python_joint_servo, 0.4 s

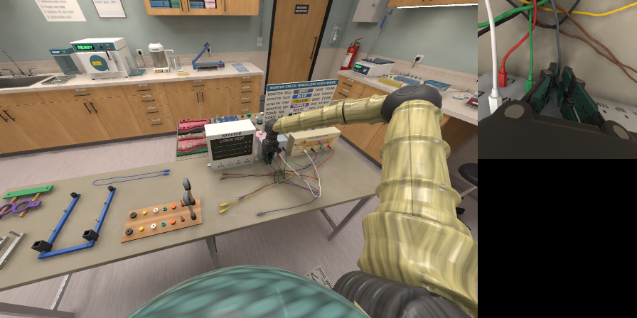R joints 114 49 40 94 -76 -58 36, 778 -394 856, 2 0 -100, 2 100 0, 11. Torso joints 659. Base. Head -16 42. Camera 128 -24 1515, 72 -21 -67, -28 -96 0
arm.servo_j([1.987, 0.853, 0.705, 1.646, -1.321, -1.011, 0.633])
arm.gripper.move(0.011)
torso.move(0.659)
base.move(0.000, 0.000, 0.000)
head.move(-0.280, 0.732)

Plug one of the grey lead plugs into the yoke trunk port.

arm.servo_j([1.990, 0.853, 0.702, 1.646, -1.331, -0.992, 0.639])
arm.gripper.move(0.000)
head.move(-0.278, 0.731)
